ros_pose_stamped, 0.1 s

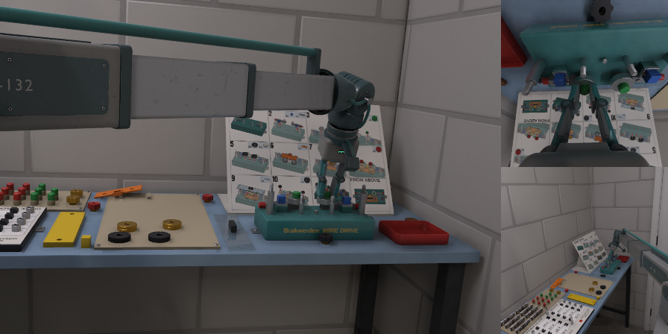R 622 -697 85, 34 0 -94, 0 100 0, 17. Base. Camera -416 -306 331, 96 -20 -19, -19 -98 6
pose: {position: {x: 0.6221, y: -0.6967, z: 0.0848}, orientation: {x: 0.001, y: 0.985, z: -0.001, w: 0.174}}
gripper: {position: 0.0169}
base: {forward: 0.0000, left: 0.0000, turn_left: 0.000}

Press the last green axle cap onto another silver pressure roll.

pose: {position: {x: 0.6222, y: -0.6967, z: 0.0757}, orientation: {x: 0.002, y: 0.985, z: -0.001, w: 0.173}}
gripper: {position: 0.0000}
